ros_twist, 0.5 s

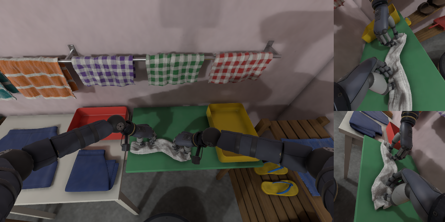R 456 -70 840, 0 0 -100, 49 87 0, 23, tips 15 28 124, 21 66 125, 4 66 125, -13 66 122, -27 68 109. L 494 98 842, 0 0 -100, -31 95 0, 23, tips 15 -28 124, 21 -66 125, 4 -66 125, -13 -66 121, -28 -68 109. Base. Head 0 50. Camera 127 0 1534, 64 0 -77, 0 -100 0

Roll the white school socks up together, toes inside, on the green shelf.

right_twist: {linear: {x: -0.006, y: -0.009, z: 0.000}, angular: {x: 0.00, y: 0.00, z: 0.00}}
right_gripper: {position: 0.036}
right_thumb: {thumb_x: 0.000, thumb_y: -0.011, thumb_z: 0.000}
right_index: {index_x: 0.000, index_y: 0.011, index_z: 0.000}
right_middle: {middle_x: 0.000, middle_y: 0.010, middle_z: 0.000}
right_ring: {ring_x: 0.000, ring_y: 0.013, ring_z: 0.000}
right_little: {little_x: -0.001, little_y: 0.010, little_z: 0.000}
left_twist: {linear: {x: -0.004, y: 0.010, z: -0.001}, angular: {x: 0.00, y: 0.00, z: 0.00}}
left_gripper: {position: 0.035}
left_thumb: {thumb_x: 0.000, thumb_y: 0.013, thumb_z: 0.000}
left_index: {index_x: 0.000, index_y: -0.011, index_z: 0.000}
left_middle: {middle_x: 0.000, middle_y: -0.012, middle_z: 0.000}
left_ring: {ring_x: 0.000, ring_y: -0.013, ring_z: 0.000}
left_little: {little_x: 0.000, little_y: -0.013, little_z: 0.000}
cmd_vel: {linear: {x: 0.000, y: 0.000}, angular: {z: 0.000}}
head: {pan: 0.00, tilt: 0.00}
